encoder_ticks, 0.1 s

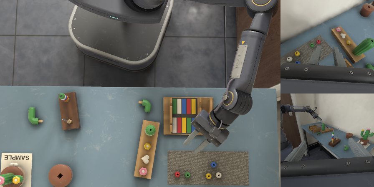R joints 92 12 48 102 50 97 50, 356 -315 277, 34 93 -11, 94 -33 11, 110. L joints 87 52 84 84 140 -43 -41, 548 478 136, 73 -30 -62, -38 -92 1, 31. Torso joints 390. Base. Camera 604 321 1434, -12 -5 -99, -33 94 0
3093,2182,2597,3212,2623,3157,2616,110,3037,2636,3009,3006,3642,1554,1583,31,390,0,0,2048

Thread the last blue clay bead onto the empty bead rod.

3093,2182,2597,3212,2622,3157,2616,110,3028,2709,3015,2904,3637,1497,1493,31,390,0,0,2048
